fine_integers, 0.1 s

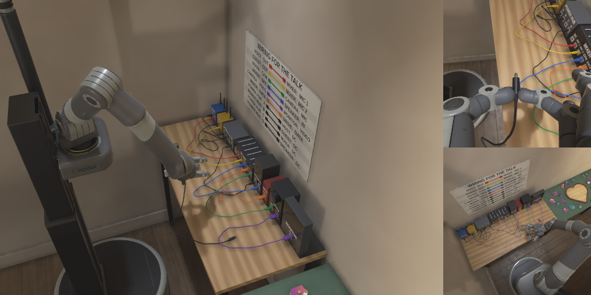R 432 -120 213, 21 64 -74, 97 -21 10, 4, tips 0 -16 158, 30 95 176, 0 11 161, -30 94 176. Base. Camera 155 -1349 1382, 26 72 -64, 94 -35 -1
43220,-11963,21338,-20050,-16902,-8679,386,0,-1579,15816,3034,9491,17630,0,1137,16081,-3034,9398,17627,0,0,0

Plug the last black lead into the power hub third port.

43579,-6106,19846,-19614,-17224,-8594,0,0,69,14668,3034,9423,17607,0,-1363,14283,-3034,9489,17590,-2,-1,-2
